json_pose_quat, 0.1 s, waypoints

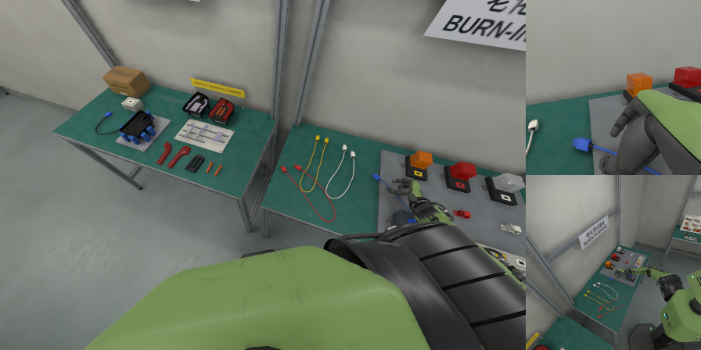R 353 -653 39, 62 20 -76, 48 -86 16, 19, tips 15 23 124, 15 70 125, 6 44 74, -10 40 66. Base. Camera 115 -13 755, 48 -9 -87, -18 -98 0
{"arm": {"position": [0.353, -0.653, 0.039], "rotation": [0.011, -0.902, -0.260, -0.346], "gripper": 0.019, "thumb": [0.015, 0.023, 0.124], "index": [0.015, 0.070, 0.125], "middle": [0.006, 0.044, 0.074], "ring": [-0.010, 0.040, 0.066]}, "base": [0.000, 0.000, 0.000]}

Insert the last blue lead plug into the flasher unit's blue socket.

{"arm": {"position": [0.359, -0.652, 0.037], "rotation": [0.010, -0.902, -0.261, -0.345], "thumb": [0.015, 0.022, 0.124], "index": [0.014, 0.070, 0.125], "middle": [0.006, 0.044, 0.073], "ring": [-0.010, 0.041, 0.065]}}
